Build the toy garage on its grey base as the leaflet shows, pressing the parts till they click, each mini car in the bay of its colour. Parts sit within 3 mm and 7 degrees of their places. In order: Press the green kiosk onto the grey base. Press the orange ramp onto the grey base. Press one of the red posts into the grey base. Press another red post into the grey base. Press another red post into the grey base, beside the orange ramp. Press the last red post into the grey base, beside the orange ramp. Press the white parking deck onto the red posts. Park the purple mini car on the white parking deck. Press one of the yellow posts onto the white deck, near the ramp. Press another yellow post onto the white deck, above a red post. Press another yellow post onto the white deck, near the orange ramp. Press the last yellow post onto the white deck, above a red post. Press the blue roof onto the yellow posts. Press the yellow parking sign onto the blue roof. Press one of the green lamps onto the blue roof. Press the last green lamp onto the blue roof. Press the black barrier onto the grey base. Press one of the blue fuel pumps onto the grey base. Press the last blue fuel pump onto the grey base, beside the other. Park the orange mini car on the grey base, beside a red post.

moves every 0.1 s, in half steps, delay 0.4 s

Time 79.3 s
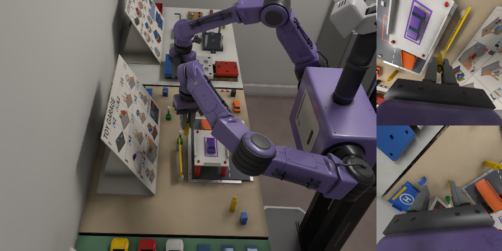C543 R507736567500600500588500452052e579644544 L515730495499600500407499463016e554681421

L501514502
L500510500
hold
hold
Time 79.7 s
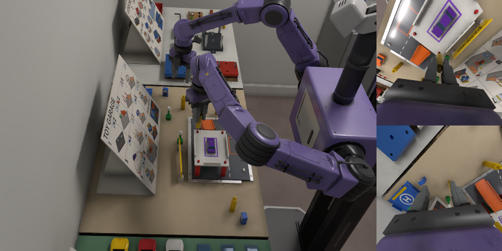C543 R507736567500600500588500452052e579644544 L523729501500600500414500449016e556676424

hold
L502508499501500502500
L502518499
L500524500
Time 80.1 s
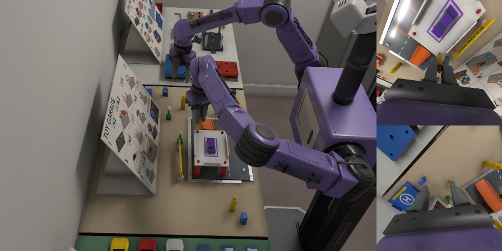C543 R507736567500600500588500452052e579644544 L523731501500600500414500449016e556676424

L500526500
L500526500e495518496
L500524500
hold
L500518500
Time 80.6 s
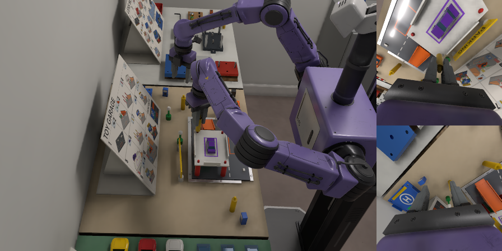C543 R507736567500600500588500452052e579644544 L523734501500600500414500448016e555678423

hold
hold
L500508500500500500513
L500500500
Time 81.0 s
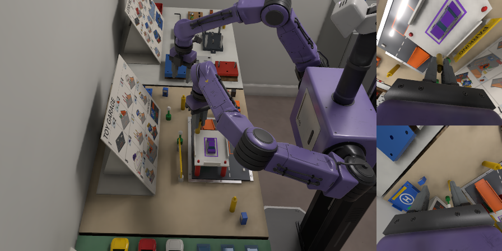C543 R507735567500600500588500452052e579644544 L523736501499600500414499448016e555679423

L500494500
L502486499
L504472495
L505454486500502500506
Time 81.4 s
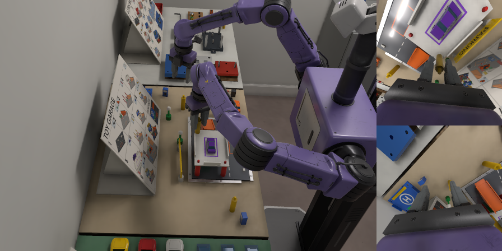C543 R507736567500600500588500452052e579644544 L523737501499600500414499448029e555679423

L515446458500510500500e508476455
L532452427499518498500e511480420
L542472398499522498500e515492392
L549494383499524498500e522502382
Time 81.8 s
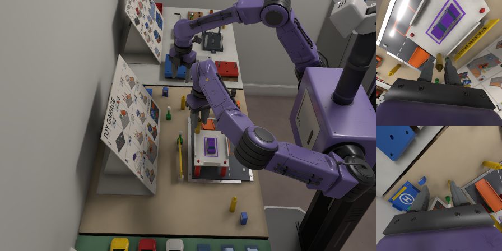C543 R507736567500600500588500452052e579644544 L524731500499600500414499449035e556676422

L549512381499526498500e528514377
L549518381499526498500e537522378
L550522382499526498500e544528384
L552526381499524498500e554534387
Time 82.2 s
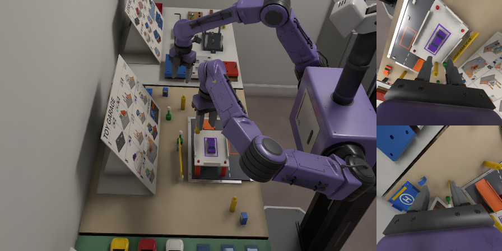C543 R507736567500600500588500452052e579644544 L531726484499600501408499460035e558674404

L551528379498524497500e563538392
L549528381498526497500e574540397
L548532386498526497500e580544407
L546534396497524500500
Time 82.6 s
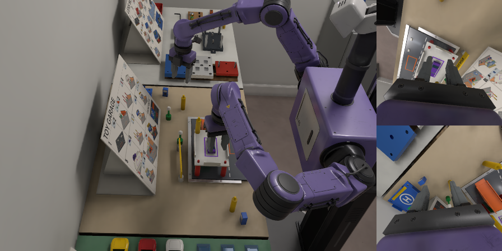C543 R507736567500600499588500452052e579644545 L540729462499600501403499476035e567680381

L537538418497518500500
L524538443497512500500
L512532470
L504524489
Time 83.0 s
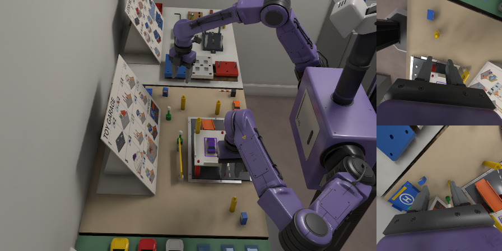C543 R507736567500600500588500452052e579644544 L549735440499600501400499492035e582688363

L502516499499500498500
L500510500
hold
L500502500
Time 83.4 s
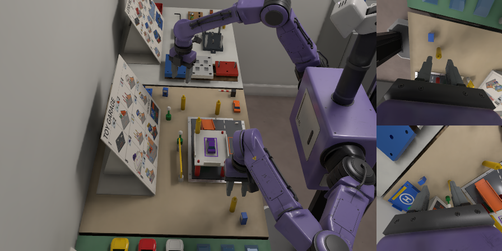C543 R507736567500600500588500452052e579644544 L552741433499600500400499498035e589692357

hold
hold
L502524499
L503548500
L503562500
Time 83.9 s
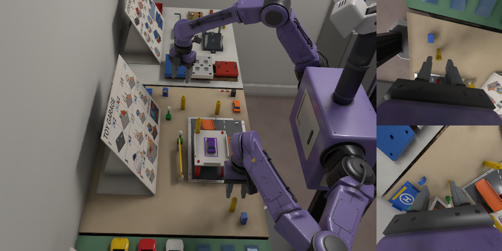C543 R507736567500600500588500452052e579644544 L552742433500600500400500498035e589692357

L503556500
L502536499
L500516500500500500465e500516497
Le498508501
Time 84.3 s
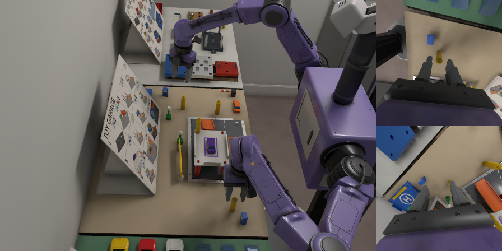C543 R507736567500600500588500452052e579644544 L552750433500600500400500497035e589695357

hold
hold
L498496501
L499478506
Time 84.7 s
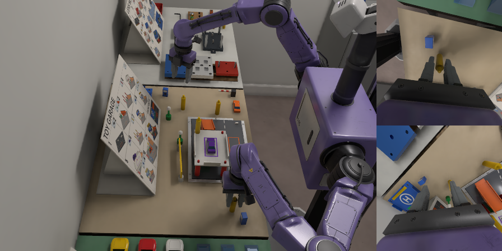C543 R507736567500600500588500452052e579644544 L553754433500600500400500498016e588698357

L498454517501502502500
L493434543501516502500
L487424571500534500500e434464549
L484424594499546498500
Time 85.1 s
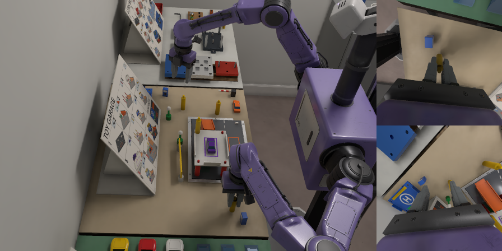C543 R507736567500600500588500452052e579645544 L552754433500600500400500498016e588697357

L483430605500550500500
L483436605500550500500
L483444599501550502500e436472588
L486462579503538500500
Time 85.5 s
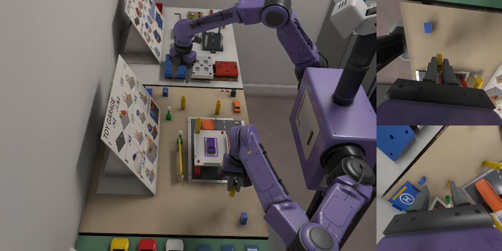C543 R507735567500600500588500452052e579644544 L550740444500600500401500515016e578690365

L490482556503524500500
L495500529
L499510511
L498514501
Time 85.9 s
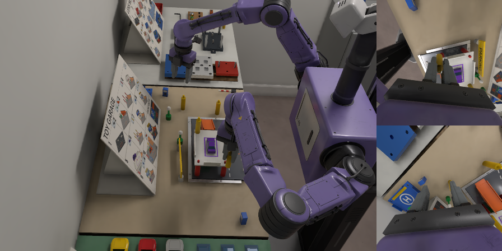C543 R507736567500600500588500452052e579644544 L547729463500600499411500545016e565683382

L499510498
hold
L500502500
hold
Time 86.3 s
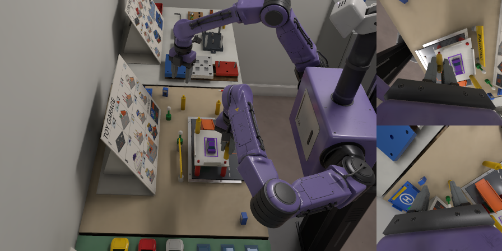C543 R507736567500600500588500452052e579644544 L547730467500600500413500549016e563683385

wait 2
L502508499
L502516499
L502522499
L500524500
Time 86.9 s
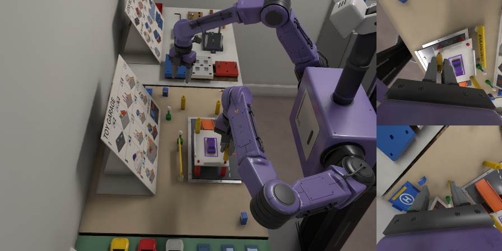C543 R507736567500600500588500452052e579644544 L546731467500600500413500549016e563684385

L500526500e496520498
L500524500e496520501
L502518499e497514502
hold
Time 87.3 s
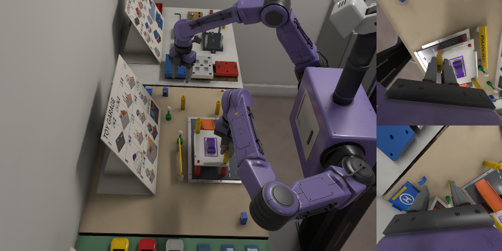C543 R507736567500600500588500452052e579644544 L547734467500600500413500549016e563685384

L500516500
hold
hold
L500506500499500498513
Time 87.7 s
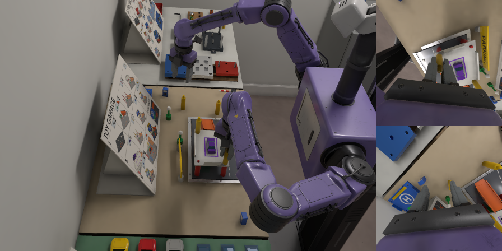C543 R507736567500600500588500452052e579644544 L547736467499600500413499549016e562688384

L500500500
L500496500
L500488500
L501466502
L500442510502500499506e503466510
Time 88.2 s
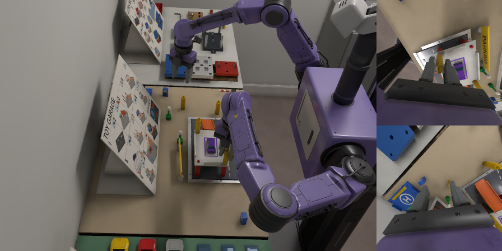C543 R507736567500600500588500452052e579644544 L547736467500600499413500549029e562687385

L500424543508492497500e495460532
L501426583513484495500e483462559
L501450618519478492500e472478581
L501480641523476490500e467494591
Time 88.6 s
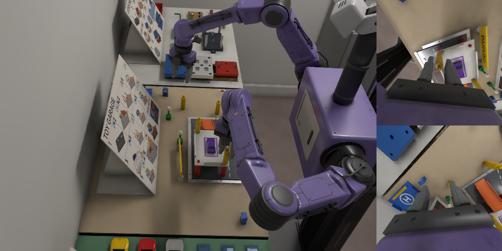C543 R507735567500600500588500452052e579644544 L547732467500600500413500549035e563686385

L501506651527474489500e465518595
L500518652528472491500e470528595
L500522652529472492500e477530591
L498524654529472495500e485530591
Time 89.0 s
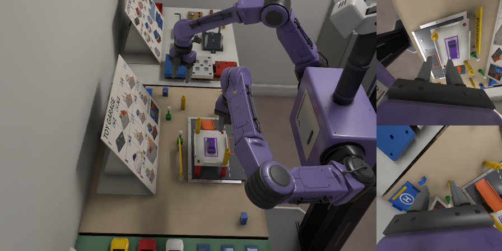C543 R507736567500600500588500452052e579644544 L547720483503600509408500539035e560679394

L498526654530472497500e490532591
L497528652529470498500e496536589
L496536645532470498500e501536586
L496544632530472499500e505540575
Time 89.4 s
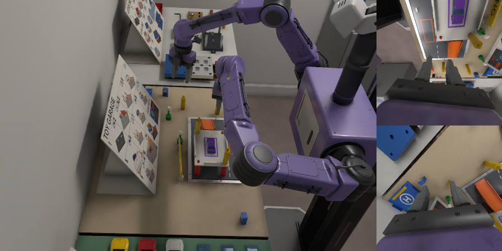C543 R507736567500600500588500452052e579644544 L546723512507596526402501522035e554682413

L497556596521480501500e505542552
L499560557
L498548524
L499530506504500502500
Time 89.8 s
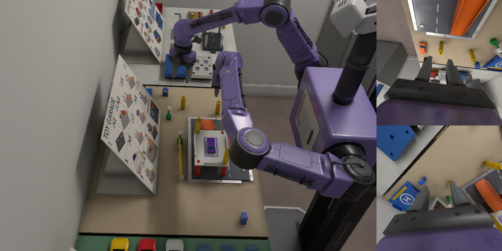C543 R507736567500600500588500452052e579644544 L546729540502590543400501504035e553688431

L500516500
L500510500
L500506500
hold
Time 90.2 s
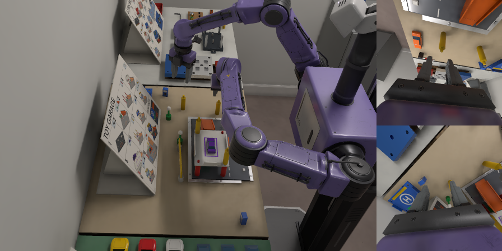C543 R507736567500600500588500452052e579644544 L545739550499587549400500497035e554694440

hold
hold
L499518498
L497538500
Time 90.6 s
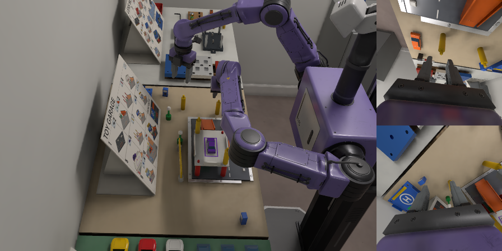C543 R507736567500600500588500452052e579644544 L545740550499587550400500497035e554695439

L497552500e498530501
L497552500e498534501
L500544500
L500532500
L500520500
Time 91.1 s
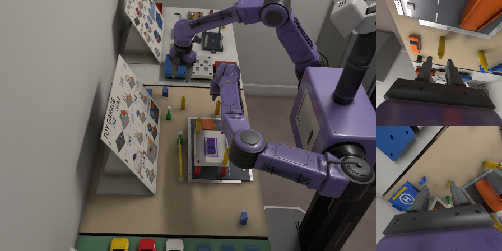C543 R507736567500600500588500452052e579644544 L545746550499587550400500497035e554698439

L500510500500500500464
hold
hold
hold
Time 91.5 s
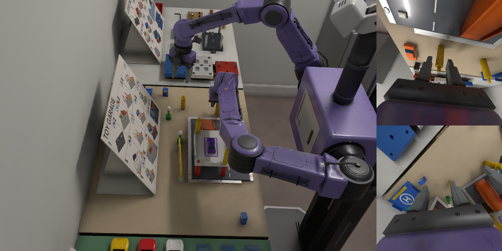C543 R507736567500600500588500452052e579644544 L545753550499587550400500497035e554702439

R500498497502500499495 L500496497
R503488488502496499500 L501478492
R508480474500488500486 L500458480500496500500
R513492452500472500500 L500440452500480500500e492454453
R520516434500458500500 L499436424500462500500e492438428
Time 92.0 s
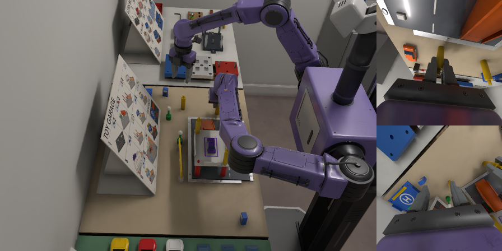C543 R507736567500600500588500452052e579644544 L545753550499587550400500497016e554702439

R516534436502462499500 L499438402500450500500e498424413
R510538454500476500500 L498442387499444498500e507420405
R506530478 L499446382499444498500e517420405
R502522493 L499448382499444498500e528420409
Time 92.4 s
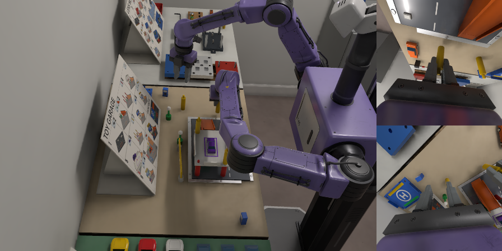C543 R508734562500600500591500459036e581642543 L545747546496586550400500493016e553697435

R502514499 L498450387499444498500e534426420
R500510500 L500458396499444498500e538434432
L500474416497458500500e531456448
L500492442497476500500
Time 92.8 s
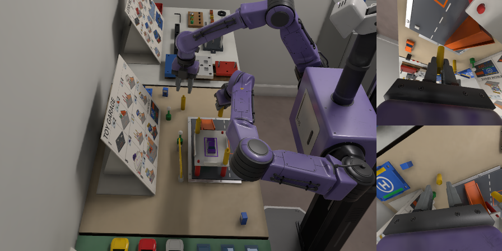C543 R510740553500600500597500477036e581643540 L544735526479586547409500459016e554683417

L499506470
L499512488499496498500
L500514497
L500510500
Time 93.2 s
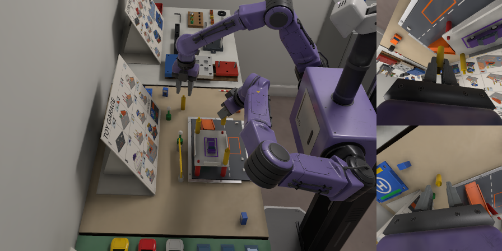C543 R510742553500600500597500476036e580643540 L545727507465586537427500432016e560671403

hold
L500502500
hold
hold
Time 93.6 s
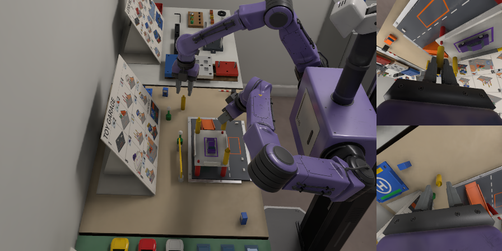C543 R510742553500600500597500476036e580643540 L545729503464587535430500428016e561671401

hold
R500526500 L500506500
R499550498 L500516500
R499564498 L498524501501500502500
R497556500 L498526501
R500536500 L500526500
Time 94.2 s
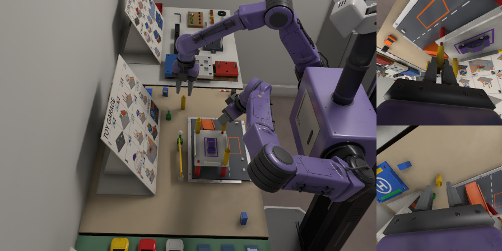C543 R510742553500600500597500476036e580643540 L545730503464587535430500428016e561671401

R502516499501498502464 L502522499
L502518499
R500500500500500500500
hold
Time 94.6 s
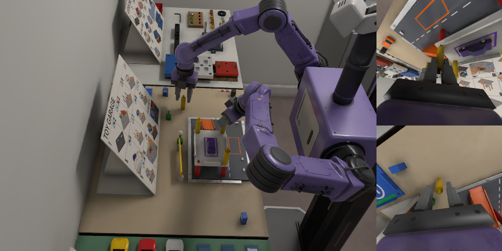C543 R510753553501600500597499476036e575647541 L544734503464586535430500428016e560672401

hold
R498500501
hold
hold
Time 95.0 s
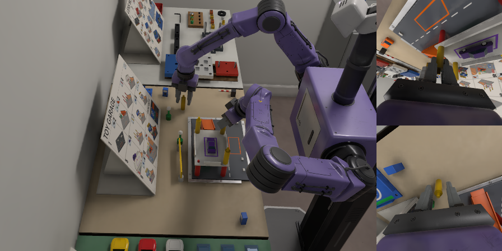C543 R510754553500600500597500477036e575647541 L544735503463586536430499428016e560672401

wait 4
R497502500
hold
hold
hold
R494476489 L500508500498500497513
R491454472500494500500 L500500500e498504501
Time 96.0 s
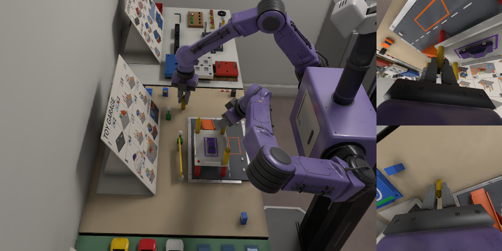C543 R510754553500600500597500477016e575648541 L544735503463586536430500428016e560672401

R483444442500470500500 L498494501
R481452414500446500500 L502488499
R478460388500430500500e503498475 L500470497
R478466375500424500500e498502468 L499444496
R485468367499422498500e498506468 L498416481499502498500
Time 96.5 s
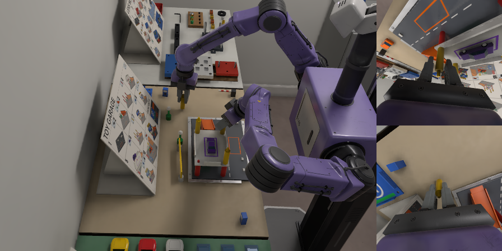C543 R509750551500600500597500478016e577646540 L544735503464586535430500428029e560673401

R495468367499422498500e499506470 L498402458495506496500
R506468368497424500500 L498416423490514490500
R516470371498424501500 L499442392483522485500e536512413
R524472372500424500500 L498468370479526483500e539528406
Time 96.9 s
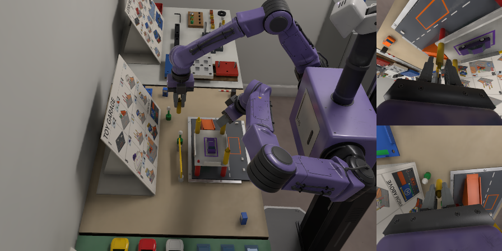C543 R505741529500600501597500525016e578646533 L544728502464587535430500428029e562669399

R534472375500424500500e505502481 L497488360478526482500e543534408
R545470376499424498500e503500490 L496502358476526483500e546534416
R553470380497424500500 L497514360476526483500e548536425
R561474389499424498500e503502490 L496526361476526486500e550536433
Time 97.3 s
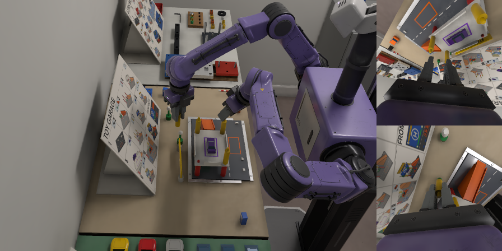C543 R506735504500600501572500569016e579646528 L544713487473591532423499436029e570670384

R559480400500430500500e496504495 L496536361475526487500e550538441
R547492423499448498500e495506494 L496544361474526490500e549538446
R531504448499470498500e496506488 L495550367474524490500e549538452
R518514474499488498500 L497562376474524490500e545540460
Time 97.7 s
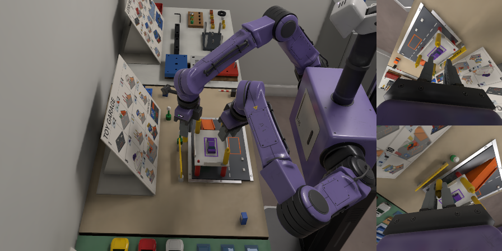C543 R514730483500600501536499593016e580646526 L543713464485596524415500448029e576675372

R507514489 L495570390475522491500e538538468
R502514499 L497572421482514494500e527538476
R500510503 L498564456
L502542483
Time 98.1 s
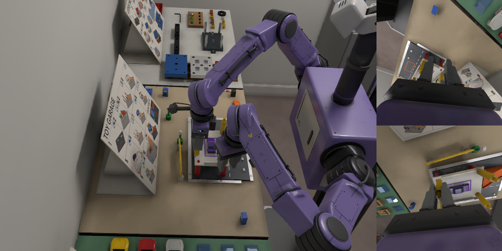C543 R523728467500600501499499600016e579648523 L542722435496600509406500465029e589684359

L501518494
hold
R500500500
hold
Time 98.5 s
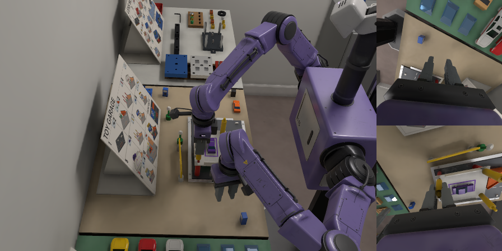C543 R524731466500600500499500600016e579648523 L542734422500600500404500472029e593690356

hold
R503504500498500501500
R506506501
R504508502
R501510502
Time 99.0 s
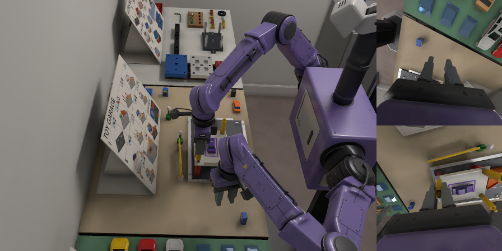C543 R524731466500600500499500600016e579648523 L542736422500600500404500472029e593690356

R500516500
R500522500
R500524500
R500524500
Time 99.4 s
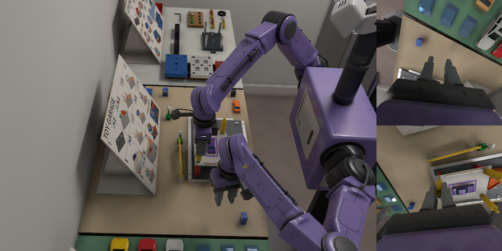C543 R524732466500600500499500600016e579648523 L542735422500600500404500472029e593690356

hold
R500520500
R500518500500500500500
hold
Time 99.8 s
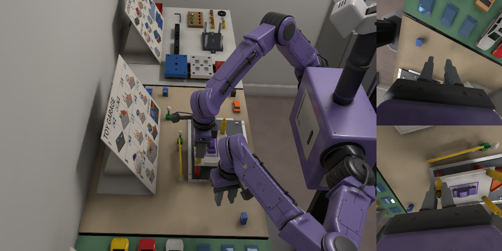C543 R524735466500600500499500600016e578649522 L542735422500600500404500472029e593690356

hold
R500510500500498500513
R500502500
R497492500
